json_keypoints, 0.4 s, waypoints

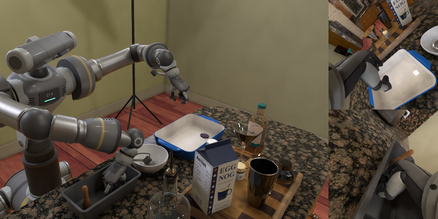R 621 -37 15, 0 0 -100, -8 -100 0, 10, tips 15 24 90, 15 57 91, 5 37 57, -8 34 52, -17 33 48. L 570 385 201, 0 0 -100, -100 4 0, 19, tips 13 -18 90, 14 -61 92, 5 -37 62, -8 -33 55, -18 -33 50. Camera 1203 -535 718, -55 71 -44, 78 62 3
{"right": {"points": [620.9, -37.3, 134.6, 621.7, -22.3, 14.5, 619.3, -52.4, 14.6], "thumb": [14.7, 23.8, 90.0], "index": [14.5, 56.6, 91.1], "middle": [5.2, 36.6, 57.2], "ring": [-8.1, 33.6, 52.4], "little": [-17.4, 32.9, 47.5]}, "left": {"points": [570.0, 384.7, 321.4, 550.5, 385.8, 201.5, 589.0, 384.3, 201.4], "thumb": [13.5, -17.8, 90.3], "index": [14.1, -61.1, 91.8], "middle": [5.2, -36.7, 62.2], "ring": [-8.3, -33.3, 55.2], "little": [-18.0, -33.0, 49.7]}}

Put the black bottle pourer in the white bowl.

{"right": {"points": [620.9, -37.1, 168.6, 621.5, -23.7, 48.6, 619.5, -50.3, 48.6], "thumb": [14.6, 25.8, 89.0], "index": [14.7, 54.0, 90.2], "middle": [5.2, 36.6, 54.9], "ring": [-8.1, 33.6, 50.4], "little": [-17.4, 32.9, 45.6]}, "left": {"points": [569.7, 384.8, 321.6, 550.1, 386.0, 201.6, 588.9, 384.4, 201.6], "thumb": [13.7, -17.1, 90.4], "index": [13.8, -61.9, 91.0], "middle": [5.2, -36.9, 61.8], "ring": [-8.3, -33.3, 54.6], "little": [-17.8, -33.0, 49.8]}}
